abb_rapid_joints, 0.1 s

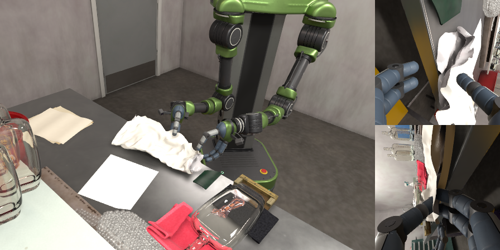R joints 53 -15 121 113 -45 77, 478 -478 785, 96 -19 -21, -23 -9 -97, 0, tips 0 -7 145, 12 5 146, -12 4 147. L joints -44 33 75 67 -25 113, 591 -379 782, 37 -74 -55, 16 -54 83, 50, tips 0 34 145, 12 -33 147, -12 -33 146. Torso joints 335. Camera 1350 -570 1403, -83 13 -55, 11 99 7
T_ROB_R: MoveAbsJ [53.0,-15.3,121.3,113.5,-45.5,76.6], vmax, fine, tool0;
T_ROB_R: g_MoveTo 0.0;
T_ROB_R: Set_thumb [0.0,-6.7,145.2];
T_ROB_R: Set_index [11.5,4.8,146.1];
T_ROB_R: Set_middle [-11.5,4.1,146.5];
T_ROB_L: MoveAbsJ [-43.6,32.7,74.7,66.7,-25.3,113.5], vmax, fine, tool0;
T_ROB_L: g_MoveTo 50.2;
T_ROB_L: Set_thumb [0.0,34.2,145.5];
T_ROB_L: Set_index [11.5,-33.1,146.8];
T_ROB_L: Set_middle [-11.5,-33.2,146.3];
Set_torso [334.9];

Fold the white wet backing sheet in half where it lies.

T_ROB_R: Set_thumb [0.0,2.5,140.8];
T_ROB_R: Set_index [11.5,-1.2,143.7];
T_ROB_R: Set_middle [-11.5,-4.1,143.0];
T_ROB_L: MoveAbsJ [-44.3,34.8,70.4,70.5,-22.7,109.8], vmax, fine, tool0;
T_ROB_L: g_MoveTo 50.3;
T_ROB_L: Set_thumb [0.0,34.3,145.4];
T_ROB_L: Set_index [11.5,-33.2,146.7];
T_ROB_L: Set_middle [-11.5,-33.3,146.3];
